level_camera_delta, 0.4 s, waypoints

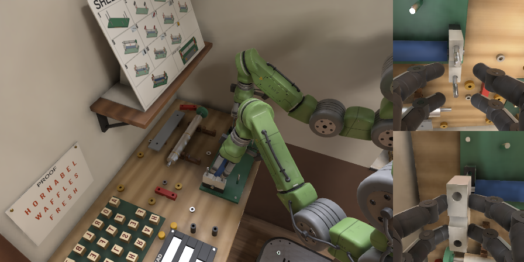R 196 713 826, 7 98 18, -38 19 -91, 14, tips 19 -15 145, 18 16 146, -18 15 146, -18 -15 145. L 92 719 550, -29 96 3, -37 -8 -92, 29, tips 19 22 147, 18 -23 147, -18 -22 147, -18 22 147. Base. Camera 1678, 1 71 71, 100 -2 0

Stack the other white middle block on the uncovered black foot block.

R500519500500500500486t500519491i500469483m500468482r500530485 L500501500500500500499i500500500m500500500r500500500 B500500500
